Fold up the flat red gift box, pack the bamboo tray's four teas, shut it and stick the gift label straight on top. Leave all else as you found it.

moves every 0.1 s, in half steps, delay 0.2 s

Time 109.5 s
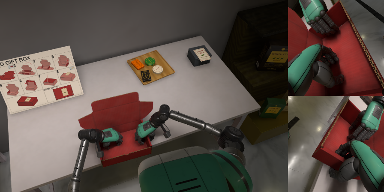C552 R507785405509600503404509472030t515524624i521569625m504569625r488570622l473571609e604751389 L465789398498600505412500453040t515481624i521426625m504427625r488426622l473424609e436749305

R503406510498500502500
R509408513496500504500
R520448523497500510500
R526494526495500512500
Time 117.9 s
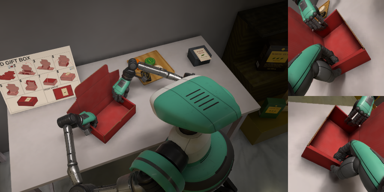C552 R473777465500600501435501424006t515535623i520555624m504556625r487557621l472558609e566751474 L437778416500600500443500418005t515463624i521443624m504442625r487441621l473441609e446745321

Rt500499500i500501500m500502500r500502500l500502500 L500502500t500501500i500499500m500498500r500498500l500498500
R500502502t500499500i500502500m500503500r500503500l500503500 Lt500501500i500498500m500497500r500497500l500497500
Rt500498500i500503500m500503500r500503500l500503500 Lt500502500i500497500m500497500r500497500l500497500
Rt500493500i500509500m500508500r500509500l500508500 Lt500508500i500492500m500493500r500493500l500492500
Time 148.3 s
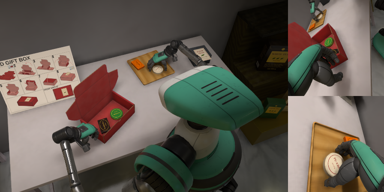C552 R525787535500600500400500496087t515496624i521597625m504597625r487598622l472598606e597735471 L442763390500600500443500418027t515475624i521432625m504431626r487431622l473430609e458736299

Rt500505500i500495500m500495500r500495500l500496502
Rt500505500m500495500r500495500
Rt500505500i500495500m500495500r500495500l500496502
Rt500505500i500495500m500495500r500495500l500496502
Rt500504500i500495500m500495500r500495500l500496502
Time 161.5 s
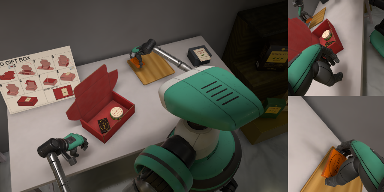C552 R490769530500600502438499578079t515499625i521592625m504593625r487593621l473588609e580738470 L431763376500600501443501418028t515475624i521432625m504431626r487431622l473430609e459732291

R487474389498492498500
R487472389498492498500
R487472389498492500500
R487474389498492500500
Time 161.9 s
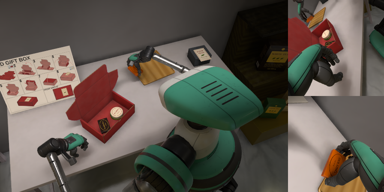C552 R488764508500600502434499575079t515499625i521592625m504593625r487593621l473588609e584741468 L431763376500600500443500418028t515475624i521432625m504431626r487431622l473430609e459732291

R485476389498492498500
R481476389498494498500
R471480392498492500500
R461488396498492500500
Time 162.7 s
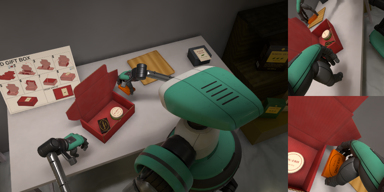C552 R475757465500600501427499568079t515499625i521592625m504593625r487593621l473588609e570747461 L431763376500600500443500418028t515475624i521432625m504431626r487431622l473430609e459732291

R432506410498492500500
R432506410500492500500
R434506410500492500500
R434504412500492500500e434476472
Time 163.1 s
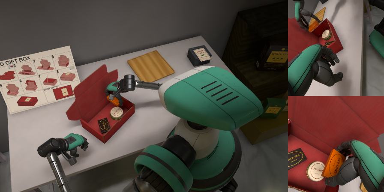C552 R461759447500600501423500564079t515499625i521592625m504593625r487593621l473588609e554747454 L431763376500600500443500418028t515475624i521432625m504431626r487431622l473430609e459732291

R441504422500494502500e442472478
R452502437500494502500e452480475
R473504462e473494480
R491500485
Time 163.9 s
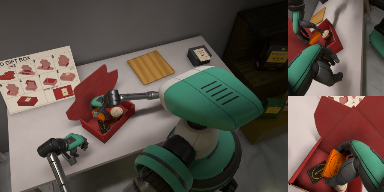C552 R447760429500600501420499560079t515499625i521592625m504593625r487593621l473588609e541743447 L431763376500600500443500418028t515475624i521432625m504431626r487431622l473430609e459732291

R500530502
R500562504
R502586502
R502584500
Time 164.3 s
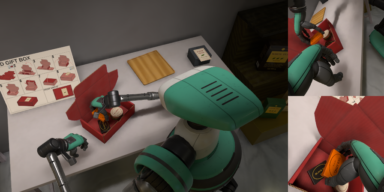C552 R447766430500600501420499560079t515499625i521592625m504593625r487593621l473588609e543745447 L431763376500600500443500418028t515475624i521432625m504431626r487431622l473430609e459732291

R502570500
R502552500
R500534500
R502526500
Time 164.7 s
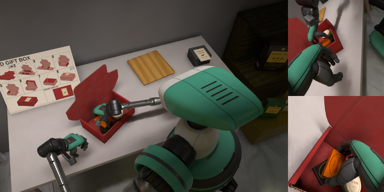C552 R447780430500600501420499559079t515499625i521592625m504593625r487593621l473588609e546749445 L431763376500600500443500418028t515475624i521432625m504431626r487431622l473430609e459732291

R500512500
hold
hold
hold
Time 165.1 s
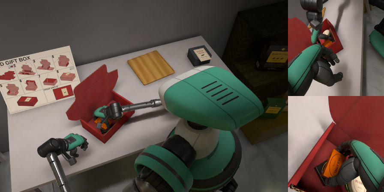C552 R447783430499600501420499560079t515499625i521592625m504593625r487593621l473588609e547750444 L431763376500600500443500418028t515475624i521432625m504431626r487431622l473430609e459732291

Rt500506501i500497501m500498500r500498500l500501500 L489482511497488490500t500501501i500498501m500499500r500499500l500499500
Rt500501500i500501500m500500501r500500501l500501500 L479466519497474482500
Rt500499500m500501500r500501500 L474456526499468478500
Rt500499500i500502500m500502500r500502500l500501500 L474458526498468476500
Rt500498500i500502500m500502499r500503500l500502499 L474456526496468476500t501500500
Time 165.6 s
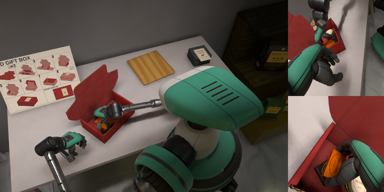C552 R447783430499600501420499560081t515498624i521593626m504594626r487594622l473589609e547750444 L429759379508600499453503412030t514476625i521430626m504431626r487431622l473429609e457732295

Rt500498500i500503500m500503500r500503500l500503499 L474458526497468478500
Rt500495500i500505500m500505500r500506500l499509496 L473462524497468478500
R502496500t500494499i500505500m500505500l499509496 L473468524498468476500
R502470500t500494499l499507497e493488508 L475476524498468476500
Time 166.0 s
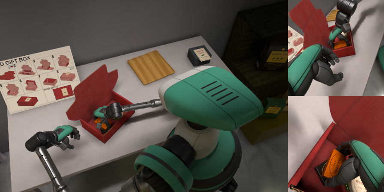C552 R447784430500600501420499560086t515496625i521597626m504597625r487597622l473592608e547750444 L424750384525597501475507404030t515476625i521430626m504431626r487430622l473429609e454730302

R500436500e485480513 L475482524497468478500
R498406500t500501500e477472514 L475484524497468478500
R504398504t500505501i500497500m500497500r500497500l500497502 L475486522497468478500
R522408527494500502500t500510501i500492500m500492500r500492500l501491504 L475486522499468478500
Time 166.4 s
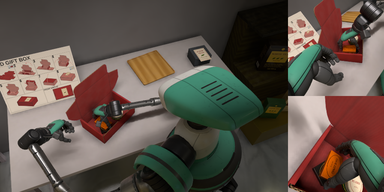C552 R447776430500600501420499560096t515490624i521601626m504601625r487601622l472600605e545747446 L419745389540592505498507400030t515476625i521430626m504431626r487430622l473429609e452730307

R546432553488500503500t500513500i500489500m500488500r500488500l501491504 L475486524499468478500
R565460574484500505500t500511500i500490500m500488500r500488500l500491503 L475486524497468478500
R574478583482500505500t500510500i500490500m500488500r500488500l500489501 L477486523496468476500
R576488587482500505500t500511500i500489500m500488500r500488500l500488500 L477494523496468476500
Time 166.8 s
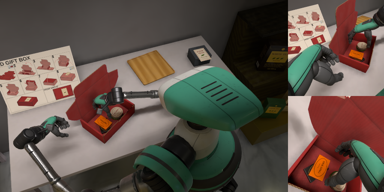C552 R453759436498600496420501560074t515502625i521591626m504591625r487591622l473591608e551745453 L415742394552584515522503402030t515476625i521430626m504431626r487430622l473429609e451729310

R574488587482500505500t500510500i500489500m500488500r500488500l500490499 L475498522499468478500
R574486587480500507500t500509500i500489500m500488500r500488500l500491500e595496538 L477506522499468478500
R572486588478498507500t500509500i500495500m500495500r500495500 L477510522499468478500
R568482592475498510500t500509500i500494500m500495500r500496500 L477514522496468476500
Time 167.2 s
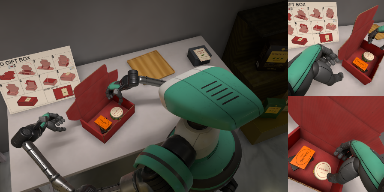C552 R468756453493598483419504559047t515515625i521577626m504576625r487576622l473577609e570747461 L410741399561575525543496410030t515476625i521430626m504431626r487430622l473429609e451729313

R562480594469500510500t500502499i500496499m500498499 L477514522496468476500
R554478595465500512500t500505499i500492499m500496500 L477512522497468478500
R544478591463498512500t500501500i500499500m501500500 L479512519497470480500
R528478586463498514500t500505500i500498500m500499500 L487508513499480486500
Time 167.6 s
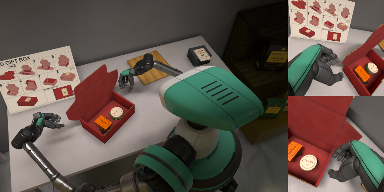C552 R482752471486593465418510557033t515522624i521570625m504570625r487571622l473572609e585744465 L406743404566565538561485422030t515476625i521430626m504431626r487430622l473429609e451730315

R505478582463500514500t500500501i500502500m500501500
R473480576465500512500
R444480570465500512500t500499500
R432482559469500512500
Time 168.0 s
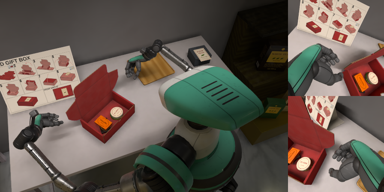C552 R485747488478578442416516552029t515525625i521568625m504569625r487570622l473572609e583742467 L404744407566560545568479430030t515476625i521430626m504431626r487430622l473429609e451731316

R437486546475500510500
R462492527484500505500
R485496509
hold
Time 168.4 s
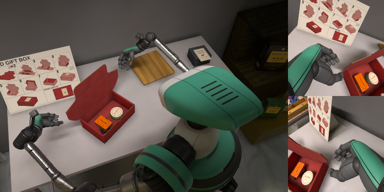C552 R473743499474562426414520547030t515525624i521569625m504569625r487570622l473572609e566735469 L403745407566560545568479430030t515476625i521430626m504431626r487430622l473429609e451731316

hold
R499500486t500503500i500498500m500497500r500497500l500498500 L512498505500498500500t500497500i500503500m500503500r500503500l499502500
R498498472i500499500m500499500r500495500l500495500 L525496510t500494499i500504499m501502499r500505500l499504500
R493496460502502502500t500508499i500497500m500498500 L533496516t500497500m500503500r500502500l500502500
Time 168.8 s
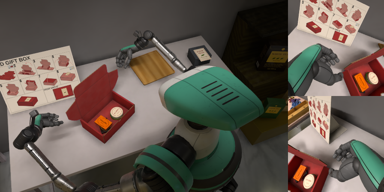C552 R472743499473561426414520547030t515525624i521569625m504569625r487570622l473572609e566735469 L404744407566561545568479430030t515476625i521430626m504431626r487430622l473429609e452731315

R489496457t500504500i500497500m500496500r500496500 L535496522t500497499i500502499r500505500l500506500
R479498459t500504500i500496500m500495500r500495500l500495500 L534498532t500495499i500503500m500502500r500505500e502504500
R472500464t500502500i500496500m500495500r500495500 L529500538t500496500m500504500
R468502472t500503500i500496500m500495500l500496500 L518500537i500503501m500506500r500503500l500503500
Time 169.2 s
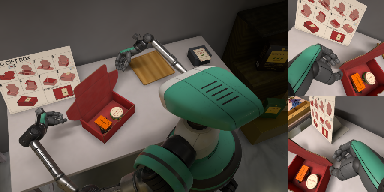C552 R470742491472562427415519548020t515531624i521566625m504565625r487564622l473567609e568739467 L410744411565561546568479430021t515471624i521435625m504434626r487436622l472434609e453733314

R473502480t500503500i500496500m500495500r500495500l500495500 L514500531t500498501i500504501r500504500l500504500
R481500489t500503500i500496500m500495500r500495500l499495500 L505500520t500497500i500505500m500506500r500505500l500505500
R492500497t500504500i500496500m500495500r500495500l500495500 L501500510t500496500i500507500m500506500r500506500l500505500
R496500502t500504500i500496500m500495500r500494500l500494500 L496500504t500495500i500507500m500506500r500499500l500505500
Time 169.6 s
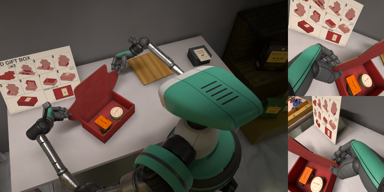C552 R464743486472562426415519548011t515534624i521561625m504559625r487558622l473561609e565740466 L414744418565561545568479430012t515467625i521439626m504440626r487441622l472439609e452733317

R496500502t500504500i500495500m500495500r500495500l500494500 L496502502i500506500m500506500r500498500l500505500
Rt500499500i500495500m500495500r500498500 Lt499495500i500506499m500505499l500504500
Ri500495500r500500499 Lt500497499i500503499m500501499r500501500l500505500
R500500500t500504499i500499500m500499499r501498499l500498500 Lt500492497i500503498m501501498
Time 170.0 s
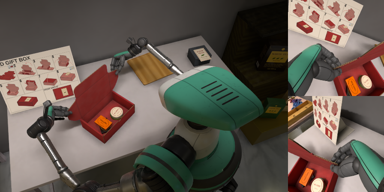C552 R463743486472562426415519548003t515536625i521556625m504554626r487553622l472554610e564739466 L413744419565561546568479430002t516463625i521446626m504446626r487442622l472445609e452733318

Rt500510498i500499499m500499499l500498500 Lt501488495i499505498m501502498r500502499
Rt501514496i499497498m500498498 L500500500r500502499
Rt501513496m501496498 Li499507497m500505498l500501500
Ri500496498m501495498r500498499l500499500
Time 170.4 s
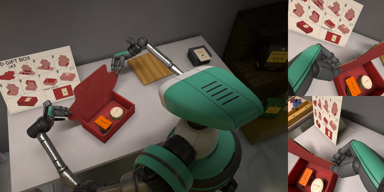C552 R463743486472562426415519548001t515537625i521553625m504553626r488553622l472551610e564739466 L413744419565561546568479430000t516461624i521447626m504445625r487444621l472449609e452733318

R504500496502508500500r500497499 L506500496500490502500
R511500489506522500500 L515498491498474506500i500506498
R519498481508534499500 L525498486497464508500
R521498477508538499500 L529498486497462508500
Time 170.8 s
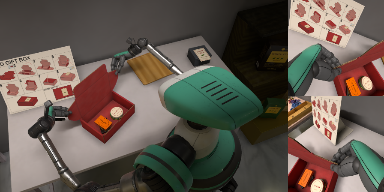C552 R464743486468563430418518554000t515538624i521552624m504553626r487552622l473550610e567742465 L414744419560562550574480436000t516461624i521447625m504446625r487445621l472450609e453734314

R519500477508538499500 L529500488497462508500
R517500477508536499500 L529500490497462508500
R516500475508536499500i499498499r501495498 L532500492497462508500
R514500471508538499500 L534502496497462508500
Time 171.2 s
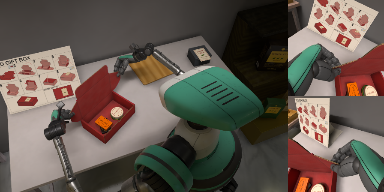C552 R467743483451567445435514575000t515538624i521552624m504553626r487553622l473550610e578748462 L418744416540567562590484459000t515461624i521448625m504446625r487444621l472450609e457735302

R514502465508538499500 L538502498496462506500
R514502461506538500500 L542504499496462506500
R511504459506538500500 L544506503496462506500
R509504457506538500500i500495499 L544506505498462506500
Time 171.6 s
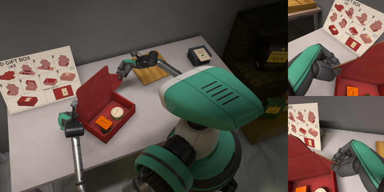C552 R470743478438570464458509590000t515539624i521553624m504553626r488552622l473550610e583752457 L424744414518570569598489485000t515460623i521447625m504446626r487444621l472450609e459737299

R505506454506538498500 L547508511496462504500
R499506450506540496500 L549508517494462502500
R495504458504530496500t501509497i500494498r500501500 L539506518494472502500
R494502474500514496500 L521504513496486500500m500501499
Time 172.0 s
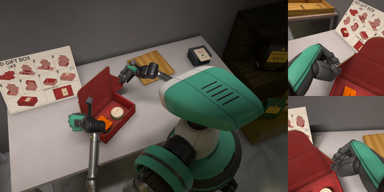C552 R472744470432572486485505599000t516539624i521555626m504553626r488549620l473550610e580757451 L432745415496572569599493513000t516461624i521445626m504448625r487445621l472450609e462744307

hold
hold
R498502494t498509497 Lt499491497m500502499
R499504492500488500500t499504499i500496499m500498499 L506504506498510500500t500496499i500504499m500501500
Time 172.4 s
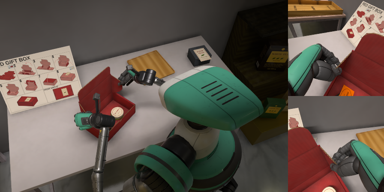C552 R471744468432573491492504600001t517539624i521557626m504553626r488550621l473550610e577758449 L434745416490573568598494520000t517461624i521445626m504448624r487445621l472450609e462745311

R501504492500480500500t500499500i499500500m500501500 L510504505498518500500t500500499i500499500m500499500
R501504490500476500500i500501500r500501500l500501500 L512504503498522500500t500501500r500499500l500499500
R499504490502476498500t499499500i500501500m500502500r500502500l500502500e523490517 L512504503500522500500i500499499m500497500r500498500l500498500
R500504494502476498500t499499500i500501500m500503500r500503500l500503500 L510504503500522502500t499501500i500499500m500497501r500497500l500497500
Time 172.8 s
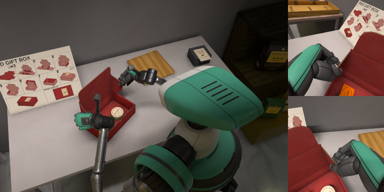C552 R472744467433573486483504598005t518537625i521559626m504554626r488550621l473550609e580758450 L435745416496573568599495512004t518464624i521442626m504448624r487445621l472450609e462745308

R500504494502476500500t499498499i500502499m500504500r500504500l500504500 L510502503498524502500t499502499i500499499m500496500r500496500l500496500
R500504494504470502500t498492499i500506499m500511500r500512501l500513500 L508504503498530506500t497509500i500493499m500489501r500491500l499489500e494480466
R500506496508462503500t497486499i501511499m500513500r500516501l500518500 L506506504501538508500t496514499i500489498m500486500r500490500l499485500e493474456
R500504498510458505500t496486499i501510498m500510499 L502506504503542510500t495514499i500491498m500489501r500491501
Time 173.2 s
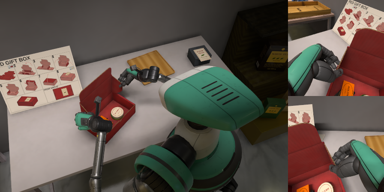C552 R473744466436573477467501594014t518533624i521564626m504559626r488556621l473556610e585755453 L437746416504574568600498496014t518468624i521436626m504442624r487439621l472444609e462742303

R500502500510458507500t498495500 L500502502503542512500t498505500i500494499l500491500
R500502500508460507500r499503500l500503500 L500500500503540512500t500498500i501499499l501494500
R500502500508460505500t500503501i500498500 L502502500503540512500t501496501i501502500
R498500498510460505500i500497500 L500502502503540512500i501504500
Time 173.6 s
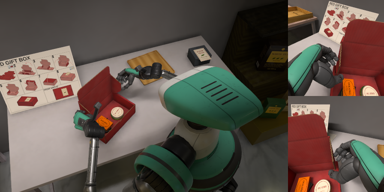C552 R473745466442573465441492581035t515522624i521576624m504569625r488569622l473571609e593752458 L438746416518574565595506468036t514479624i520424625m504431625r487430622l472430609e461736294

R496500498512460507500i500495500 L500500504503540514500i501505500
R494502498513460509500i501495501 L500500506505540516500i501505500
R494502498515462511500i501495501 L501500508505540518500i501504501
R492502499515462513500i501496501 L499502508507538518500
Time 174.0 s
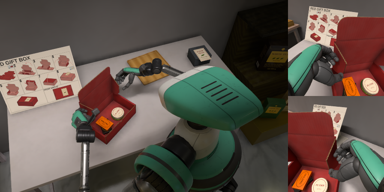C552 R472746465451574455420482557031t515524625i521571625m504569625r487570622l473572610e595747462 L438747417530574560579517441030t515476625i521431624m504431625r487430622l473428609e459730290

R492502497513466511500 L499502508507534516500
R494500498508478507500 L498502506505522510500
Ri500501500
Ri500502500 L502500500500502502500
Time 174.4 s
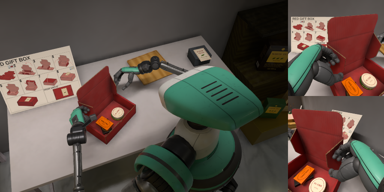C552 R471746465455575452412473539029t515524625i521567625m504569625r487570622l473572610e594745464 L438747418534575557564525428029t515476625i521433625m504431625r487430622l473428609e457728291

Li500498501
Ri500503501
R498500500502496500500 L500500502500502500500i500498500
R494502500506484504500i501503501 L498500504502514506500i500498500
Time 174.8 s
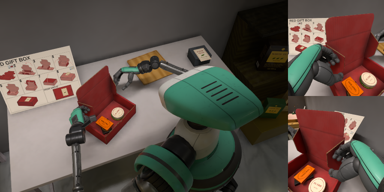C552 R471746464455575451412472539030t515524625i521568625m504569625r487570622l473572610e594745464 L438747418534575556563526427029t515476625i521432626m504431625r487430622l473428609e457728291

R488502499509472509500 L496500506505526512500
R484502499511466511500 L493500510507534516500i500497500
R482500501513464513500i500502500 L493500512509536515500
R484500501513462513500 L493500512509536517500
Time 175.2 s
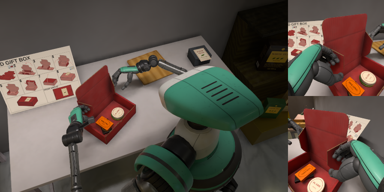C552 R469746464459576449409466522030t515524625i521569626m504569625r487570622l473572610e589745465 L438747419538576553550532419030t515476625i521431625m504431625r487430622l473428609e456729294

R488502503511466513500 L493500508509532515500m500499500
R507502510501488508500i500499500m500502501 L493502490506510504500i500501500m500498500
R525502518492514501500 L492504468505488492500
R539502522486526497500i500498500m500502501 L493504454503476488500m500497501
